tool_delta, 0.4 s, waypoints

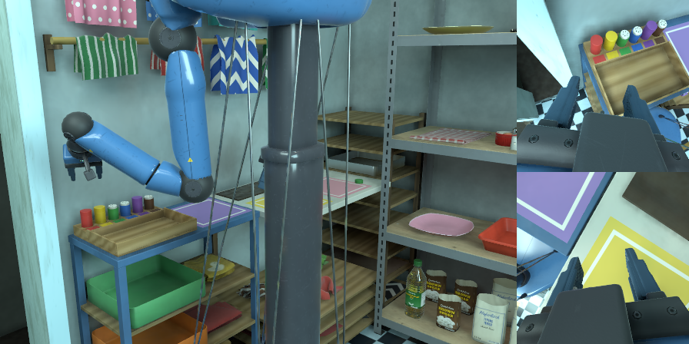R 10 505 1839, -35 93 1, 3 0 100, 58. L -493 337 1351, -21 71 68, 96 0 30, 60. Base. Camera 1323, 0 24 97, 100 1 0

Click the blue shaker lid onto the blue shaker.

R413532478497499508500 L500501500 B500500500
